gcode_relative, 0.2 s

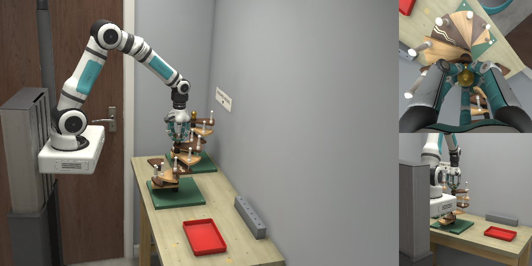R 499 228 285, 0 0 -100, -1 100 0, 16, tips 0 -16 145, 15 -4 146, 9 14 145, -9 13 146, -15 -5 146. Base. Camera 409 -1472 1017, 10 92 -38, 99 -8 7

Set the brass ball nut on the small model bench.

G91 G1 X0.2 Y-0.6 Z0.2 A0.1 B0.1 C22.5 S21.0
